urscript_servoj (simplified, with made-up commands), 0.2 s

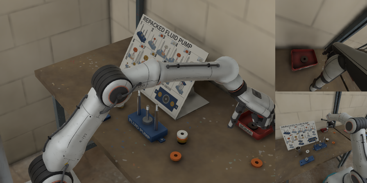R joints 5 32 73 -43 52 35, 810 -123 74, 3 -1 -100, 78 -62 3, 99, tips 21 -16 175, 22 148 176, 9 61 108, -14 57 94, -30 55 84. Torso joints 369. Base. Camera -153 -884 1104, 41 68 -60, 86 -52 0
servoj([0.0855, 0.5534, 1.2769, -0.7443, 0.9146, 0.6076])
rq_move(70)
set_thumb([0.021, -0.016, 0.175])
set_index([0.022, 0.148, 0.176])
set_middle([0.009, 0.061, 0.108])
set_ring([-0.014, 0.057, 0.094])
set_little([-0.030, 0.055, 0.084])
set_torso([0.369])
set_base([0.000, 0.000, 0.0000])

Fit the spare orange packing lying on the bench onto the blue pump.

servoj([0.1042, 0.5369, 1.3018, -0.6904, 0.8689, 0.5386])
rq_move(83)
set_thumb([0.022, -0.010, 0.177])
set_index([0.022, 0.142, 0.178])
set_middle([0.009, 0.062, 0.106])
set_ring([-0.014, 0.057, 0.093])
set_base([0.000, 0.000, 0.0002])
